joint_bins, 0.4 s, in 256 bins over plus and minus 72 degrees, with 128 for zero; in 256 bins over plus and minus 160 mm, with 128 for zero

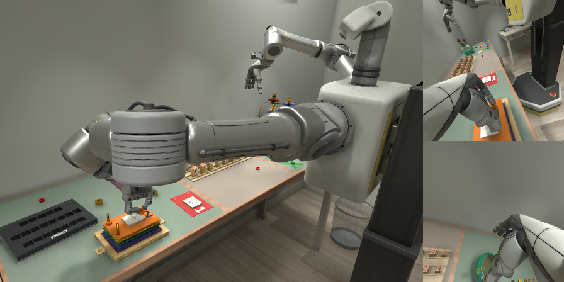R joints 86 77 -60 107 -109 94 -105, 602 -304 318, 1 0 -100, 87 -49 0, 104, tips 9 -10 133, 25 112 135, 7 113 135, -11 113 131. L joints 30 97 -40 108 135 -73 -70, 414 463 101, -23 -2 -97, -10 100 0, 2, tips 17 -37 122, 19 -64 124, 7 -48 73, -11 -45 65. Torso joints 676. Base. Camera -161 834 569, 62 -70 -36, -73 -68 5

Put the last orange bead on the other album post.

128 128 128 128 128 128 128 255 128 128 128 128 128 128 128 128 128 128 128 128 126 129 129 111 132 119 119 0 128 128 128 128 128 128 128 128 128 128 128 128 128 128 128 128
